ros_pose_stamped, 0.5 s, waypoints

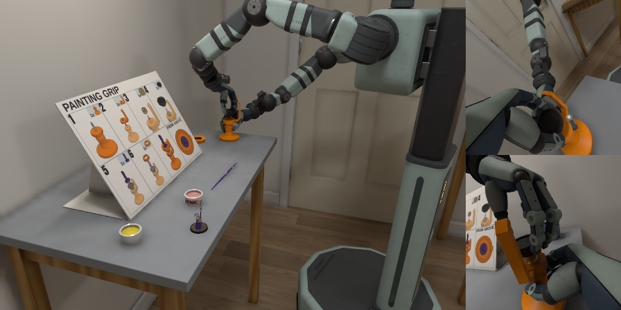R 527 207 843, -26 86 -43, 95 30 1, 24, tips 13 19 105, 18 56 105, 4 56 105, -10 55 102. L 524 206 908, -17 -3 -99, -14 99 0, 40, tips 14 -11 104, 20 -63 105, 5 -64 105, -8 -34 52. Base. Camera -244 1151 1258, 57 -72 -40, -78 -62 0
right_pose: {position: {x: 0.5267, y: 0.2070, z: 0.8426}, orientation: {x: -0.497, y: -0.683, z: -0.322, w: 0.428}}
right_gripper: {position: 0.0241}
right_thumb: {thumb_x: 0.0133, thumb_y: 0.0192, thumb_z: 0.1049}
right_index: {index_x: 0.0182, index_y: 0.0560, index_z: 0.1054}
right_middle: {middle_x: 0.0041, middle_y: 0.0558, middle_z: 0.1054}
right_ring: {ring_x: -0.0101, ring_y: 0.0555, ring_z: 0.1021}
left_pose: {position: {x: 0.5245, y: 0.2058, z: 0.9076}, orientation: {x: 0.067, y: -0.994, z: 0.008, w: 0.084}}
left_gripper: {position: 0.0397}
left_thumb: {thumb_x: 0.0140, thumb_y: -0.0113, thumb_z: 0.1044}
left_index: {index_x: 0.0204, index_y: -0.0633, index_z: 0.1054}
left_middle: {middle_x: 0.0053, middle_y: -0.0640, middle_z: 0.1050}
left_ring: {ring_x: -0.0083, ring_y: -0.0336, ring_z: 0.0516}
base: {forward: 0.0000, left: 0.0000, turn_left: 0.000}

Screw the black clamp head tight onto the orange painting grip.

right_pose: {position: {x: 0.5249, y: 0.2066, z: 0.8394}, orientation: {x: -0.502, y: -0.678, z: -0.319, w: 0.433}}
right_gripper: {position: 0.0099}
right_thumb: {thumb_x: 0.0121, thumb_y: 0.0332, thumb_z: 0.1006}
right_index: {index_x: 0.0169, index_y: 0.0470, index_z: 0.1034}
right_middle: {middle_x: 0.0034, middle_y: 0.0518, middle_z: 0.1042}
right_ring: {ring_x: -0.0104, ring_y: 0.0556, ring_z: 0.1028}
left_pose: {position: {x: 0.5255, y: 0.2074, z: 0.9077}, orientation: {x: -0.088, y: -0.993, z: -0.003, w: 0.081}}
left_gripper: {position: 0.0252}
left_thumb: {thumb_x: 0.0122, thumb_y: -0.0253, thumb_z: 0.1024}
left_index: {index_x: 0.0197, index_y: -0.0571, index_z: 0.1046}
left_middle: {middle_x: 0.0052, middle_y: -0.0574, middle_z: 0.1032}
left_ring: {ring_x: -0.0083, ring_y: -0.0336, ring_z: 0.0493}
base: {forward: 0.0005, left: 0.0006, turn_left: 0.001}
